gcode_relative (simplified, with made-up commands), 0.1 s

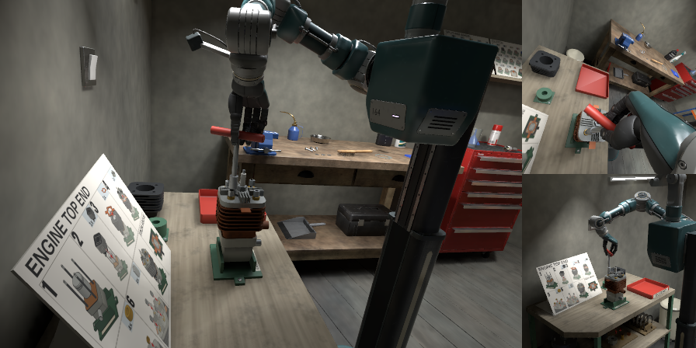R 463 13 1136, 7 6 -100, -38 -92 -8, 4, tips 15 34 124, 21 52 126, 3 52 125, -13 47 122, -27 53 109. Base. Camera 574 645 1265, -26 -92 -30, -97 23 12

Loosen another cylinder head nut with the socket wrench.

G91 G1 X1.2 Y0.1 Z-0.6 A0.0 B0.0 C0.0 S0.0
M100 (thumb) 1.4 -0.8 -0.1
